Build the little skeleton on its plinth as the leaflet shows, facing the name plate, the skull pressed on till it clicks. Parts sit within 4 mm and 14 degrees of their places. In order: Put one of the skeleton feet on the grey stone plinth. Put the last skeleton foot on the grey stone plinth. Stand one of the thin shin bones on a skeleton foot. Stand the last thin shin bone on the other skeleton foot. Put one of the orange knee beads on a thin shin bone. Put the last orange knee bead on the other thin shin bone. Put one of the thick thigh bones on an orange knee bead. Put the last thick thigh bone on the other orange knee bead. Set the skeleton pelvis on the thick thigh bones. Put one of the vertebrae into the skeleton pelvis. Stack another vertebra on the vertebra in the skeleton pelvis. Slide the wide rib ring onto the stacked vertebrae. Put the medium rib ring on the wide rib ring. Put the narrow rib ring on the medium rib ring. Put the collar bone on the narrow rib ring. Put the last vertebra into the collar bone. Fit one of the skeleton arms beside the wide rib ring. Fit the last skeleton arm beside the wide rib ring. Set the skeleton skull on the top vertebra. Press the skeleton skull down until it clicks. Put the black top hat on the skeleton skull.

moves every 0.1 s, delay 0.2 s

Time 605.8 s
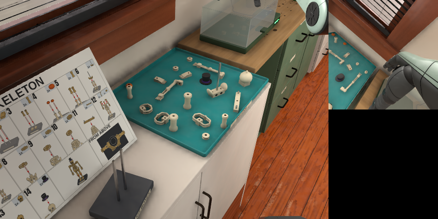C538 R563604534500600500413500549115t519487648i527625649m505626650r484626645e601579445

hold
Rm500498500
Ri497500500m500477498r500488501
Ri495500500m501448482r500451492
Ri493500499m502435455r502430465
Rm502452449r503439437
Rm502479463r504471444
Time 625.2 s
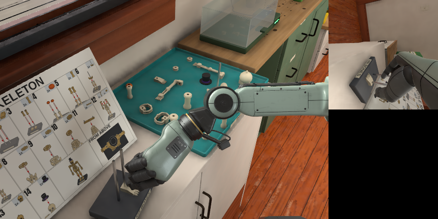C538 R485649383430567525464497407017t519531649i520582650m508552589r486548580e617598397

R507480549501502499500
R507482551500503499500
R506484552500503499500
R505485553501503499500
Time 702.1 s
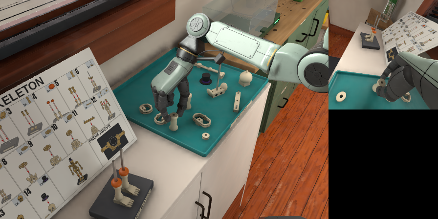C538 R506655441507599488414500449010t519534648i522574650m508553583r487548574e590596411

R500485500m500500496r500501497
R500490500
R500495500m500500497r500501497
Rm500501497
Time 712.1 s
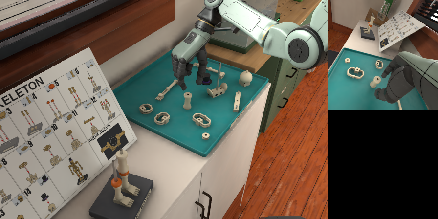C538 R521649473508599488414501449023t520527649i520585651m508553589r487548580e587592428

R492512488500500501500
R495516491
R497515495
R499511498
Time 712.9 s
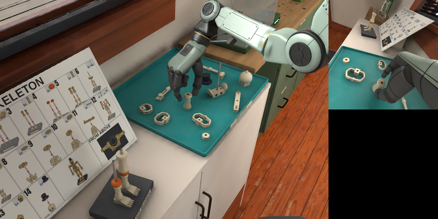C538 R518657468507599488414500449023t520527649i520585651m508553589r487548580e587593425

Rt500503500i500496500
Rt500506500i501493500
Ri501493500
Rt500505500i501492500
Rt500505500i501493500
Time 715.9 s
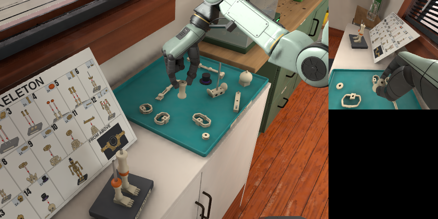C538 R510635452504599487405500469011t519534649i521574650m508554576r487551567e592596412

R479480455499515501500
R479481455500515501500
R478481454500515501500
R478482454499515501500
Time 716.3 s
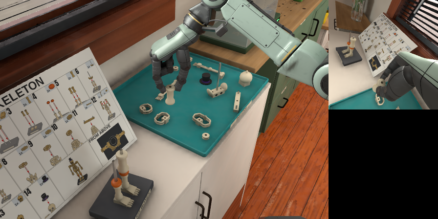C538 R501626432501599487400500492011t519534649i521574650m508554576r487551567e598598403

R479484454499515500500t503511498
R479485455499514500500
R478486456499514501500
R479487457499514501500
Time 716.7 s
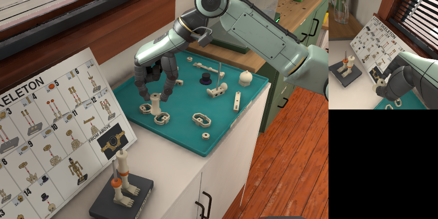C538 R491618411498599487401500515011t520534649i521574650m508554576r487551567e598598399

R479488456499514501500
R478490454499514501500
R480494457499513500500
R483496464499511500500
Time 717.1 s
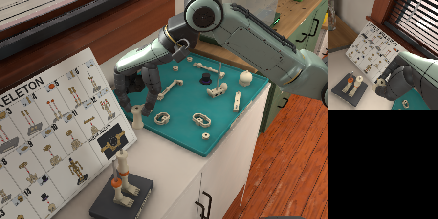C538 R481613392494599487407499536011t520534649i521574650m508554576r487551567e590597396

R488501474500508500500
R493505484500505500500
R497504493
Rt501511497
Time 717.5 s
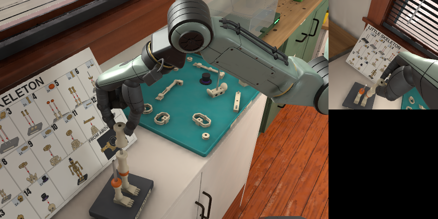C538 R476614379493599488412500548011t521534649i521574650m508554576r487551567e584596392

hold
hold
R497501495500501500500
R493502489
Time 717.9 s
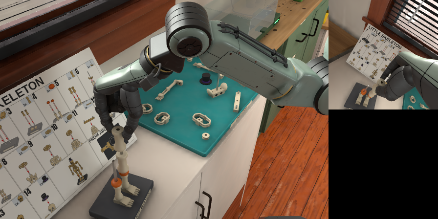C538 R476614379493599488412500548011t520534649i521574650m508554576r487551567e584596392

R493503488
R494503489
R496504493
R498503496500500500500
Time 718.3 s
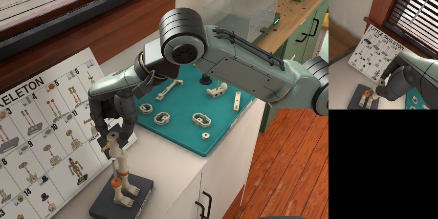C538 R473615374493599488413500549011t520534649i521574650m508554576r487551567e581595390

R499503499
R499504500
R500505500
R500504500
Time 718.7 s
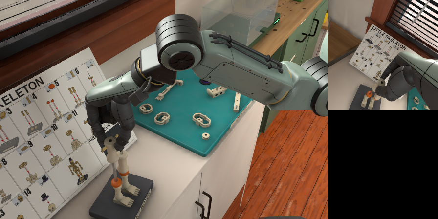C538 R472617373493599488413500549011t520534649i521574650m508554576r487551567e581595390

R500504500
R501504500
hold
hold
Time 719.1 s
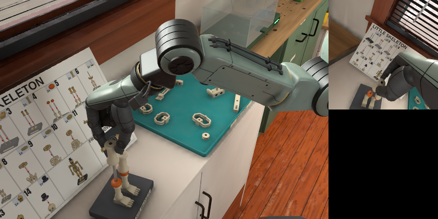C538 R472619373493599488413500549011t520534649i521574650m508554576r487551567e581595390

hold
R500504500
R500508500t500511497
R500513500
R500517500
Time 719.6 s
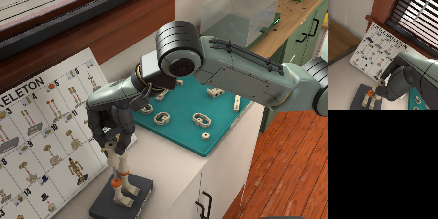C538 R472620373493599488413500549011t520534649i521574650m508554576r487551567e582595390

R500518500
R500519501
R500518501
R500516500
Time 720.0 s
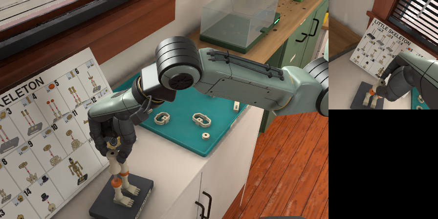C538 R472627373493599488413500549011t519534649i521574650m508554576r487551567e584596391

R500511500
R501507500
hold
R500501500
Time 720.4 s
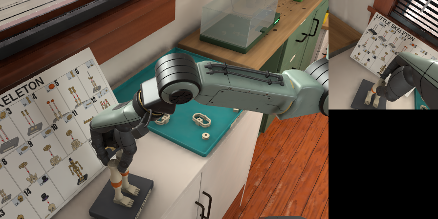C538 R472634373493599488413500549011t519534649i521574650m508554576r487551567e586596391

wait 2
R500499500t501508498i501491498
Rt500503499i500497499
R500498500t500499500i500501500
R500498500
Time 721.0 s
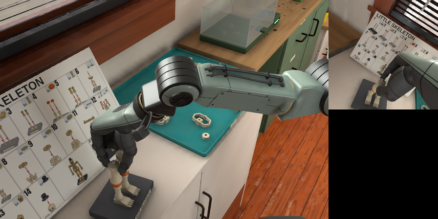C538 R472634373493599488413500549011t519534649i521575651m508554576r487551567e586596391

R500496500t500499500i500501500
R501494501i500501500
R501491501t500497500i499503500
R501489502t501494500i499508499m500499503r500499503
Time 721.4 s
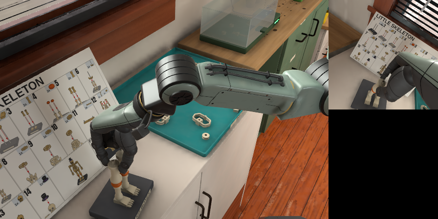C538 R472633373493599488413500549014t519532649i521576651m508554576r487551567e586596391

R501490502m500499504r500497507
R500493501t501497500m500499509r500498509
R500496500t500501500r500498508
Rm500501505r500500505
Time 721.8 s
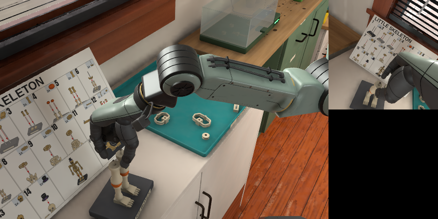C538 R472629374493599488413500549022t519527649i520584650m508553579r487549572e585596391

Rt500501500m500500503r500500503
Rm499500503
R500499501t500502500i500499500m499499504r500500501
R500494503t500505500i500496500
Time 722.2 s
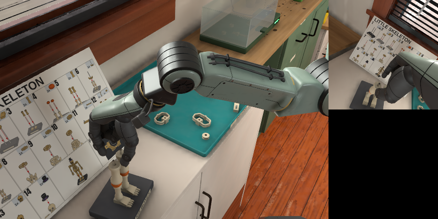C538 R472628374493599488413500549022t520528649i520585650m508553587r487549579e585596391

R499488507501500500500m500500502
R496483517502499500500t500504500i500496500
R493481527502498501500t500504500i501496500
R492483538502497501500i501496500
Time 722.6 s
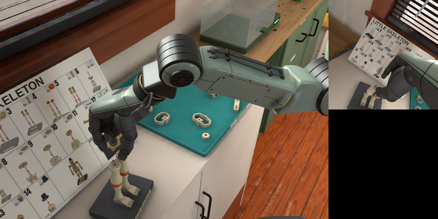C538 R472623378493599489413499549015t520533649i520582650m508552589r487549579e583596392

R493487547503498501500i501496500
R495491551503499501500t501510497i501490497m500500499r500500499
R498493551503499502500t499500500i499500500m500500501r500500501
R501495551503500502500t500503499i500497499m500500499r500500501
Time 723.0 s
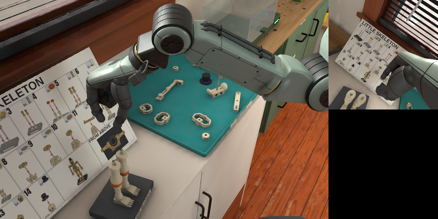C538 R468617397492599493411496546008t520537648i521576649m508552589r487549579e581595396

R503497552503501501500t501512496i502487496m500500497r500500498
R506499552503502501500t500497501i500502501m500501500r500500499
R509500551503502501500t500501500i500500501m500500501
R512501550503503501500t499490503i498510503r500500502
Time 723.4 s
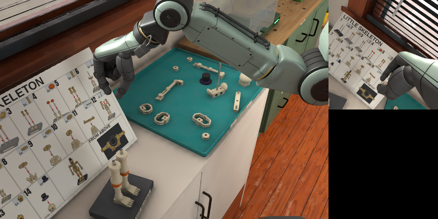C538 R469616420490599496412492546000t521546646i522567647m508553587r487549578e582596401

R515502550503504501500i499504501r500500501
R517503549503504501500
R520503548502504501500
R522505547502504501500
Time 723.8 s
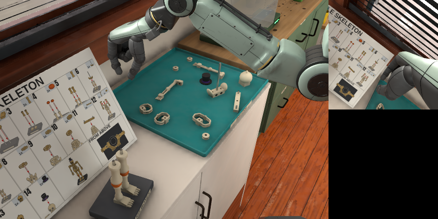C538 R476617443488599500414489550009t520537649i521576650m508553589r487548580e585596405

R525506545502505501500
R528506543501506501500
R530506542501506500500
R532508540501506500500
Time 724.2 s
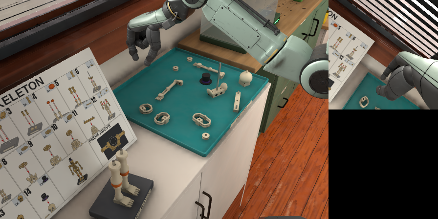C538 R486619464486599503418487556009t520536649i521576650m508553589r487548580e590597407

R534509539501506500500
R537510536501507500500
R538511533500508501500
R541512531500508501500
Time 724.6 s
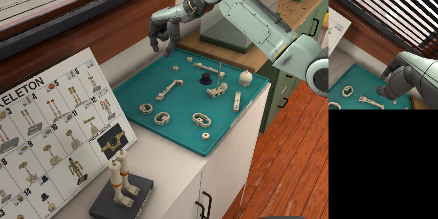C538 R501623481486599504424486563009t520536649i521576650m508553589r487548580e595597408

R543512528499508500500
R544514524498508500500
R545515521498509500500
R546517517498510500500
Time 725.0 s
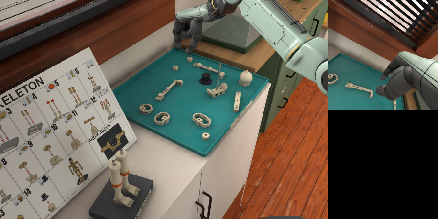C538 R520628494485599504432487572009t520536649i521576650m508553589r487548580e601598405

R547518513497510500500
R548520508496510501500
R546523501496510501500
R542527493495510501500
